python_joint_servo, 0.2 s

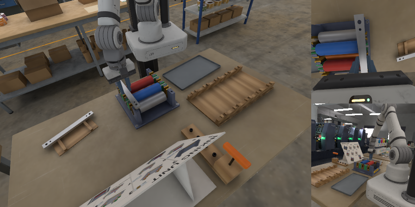R joints 32 29 112 0 39 -43, 474 -259 122, -1 0 -100, 20 -98 0, 21. Torso joints 568. Base. Camera 993 -272 552, -66 17 -73, 35 93 -9
arm.servo_j([0.557, 0.508, 1.953, -0.006, 0.686, -0.750])
arm.gripper.move(0.021)
torso.move(0.568)
base.move(0.000, 0.000, 0.000)

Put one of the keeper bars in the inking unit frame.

arm.servo_j([0.565, 0.516, 1.946, -0.006, 0.685, -0.757])
arm.gripper.move(0.000)
